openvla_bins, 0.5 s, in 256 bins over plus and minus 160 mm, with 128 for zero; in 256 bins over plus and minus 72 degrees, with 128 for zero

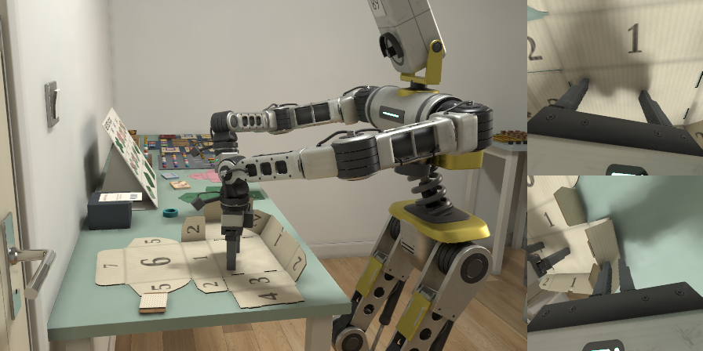R -98 62 1401, 5 100 -4, -26 5 96, 13. L -71 190 1204, -3 97 25, 4 -25 97, 90. Base. Camera 497, 3 -97 -25

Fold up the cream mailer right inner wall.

145 144 68 135 128 130 32 128 128 128 128 128 128 209 128 128 128
